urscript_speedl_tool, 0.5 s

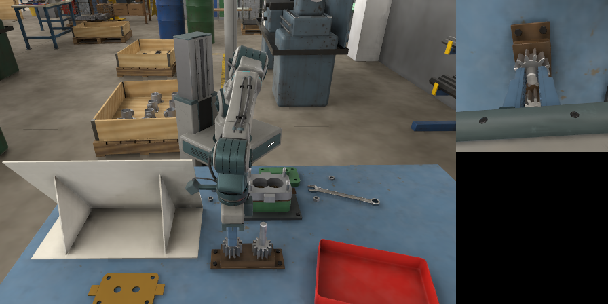R 4 557 547, -1 100 -1, 0 1 100, 15. Base. Camera 635, -1 51 86, 100 1 0

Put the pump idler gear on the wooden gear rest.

speedl(in_tool([0.000, 0.000, 0.010, 0.00, 0.00, 0.00]), a=5)
rq_move(180)
set_base([0.000, 0.000, 0.000])
